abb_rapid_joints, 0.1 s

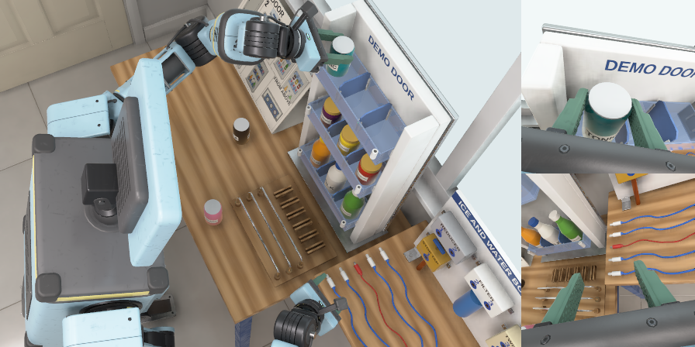R joints 98 60 -79 121 65 -49 44, 533 -176 307, 58 47 -66, 47 -86 -21, 65. L joints 116 38 -48 97 45 -96 43, 614 271 641, 90 8 -43, 9 -100 0, 51. Torso joints 461. Base. Camera 253 -499 1712, 11 42 -90, 98 -18 4
T_ROB_R: MoveAbsJ [98.3,60.0,-79.0,121.0,64.7,-49.3,44.4], vmax, fine, tool0;
T_ROB_R: g_MoveTo 65.0;
T_ROB_L: MoveAbsJ [116.4,38.2,-48.3,97.1,44.7,-95.7,43.1], vmax, fine, tool0;
T_ROB_L: g_MoveTo 51.5;
Set_torso [460.7];
Set_base [0.0,0.0,0.0];

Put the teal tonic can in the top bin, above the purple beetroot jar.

T_ROB_L: MoveAbsJ [114.6,38.4,-48.7,95.4,43.2,-92.5,42.0], vmax, fine, tool0;
T_ROB_L: g_MoveTo 41.6;
Set_base [-0.1,0.1,0.0];
